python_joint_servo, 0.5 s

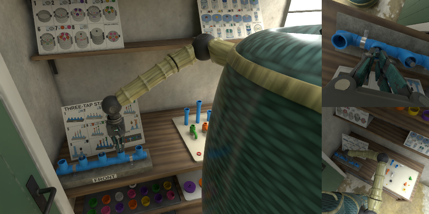R joints 96 -1 65 92 -84 -65 101, 624 256 133, 1 0 -100, 18 98 0, 11. Torso joints 773. Base. Camera -90 328 722, 81 -34 -48, -41 -91 -4
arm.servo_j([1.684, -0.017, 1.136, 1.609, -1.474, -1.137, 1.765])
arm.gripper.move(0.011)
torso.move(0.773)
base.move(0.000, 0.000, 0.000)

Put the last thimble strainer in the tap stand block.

arm.servo_j([1.684, -0.016, 1.135, 1.612, -1.477, -1.134, 1.767])
arm.gripper.move(0.030)
